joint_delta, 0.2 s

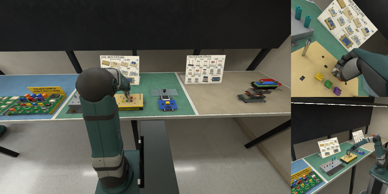R joints 90 16 115 12 0, 78 -536 80, 0 0 -100, 1 -100 0, 8, tips 16 35 124, 22 58 125, 5 59 125. Torso joints 609. Base. Head -92 43. Camera -62 90 648, -2 -73 -68, -100 3 0

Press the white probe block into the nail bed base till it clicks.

R501503502495499492t503519493i498487495m500492497
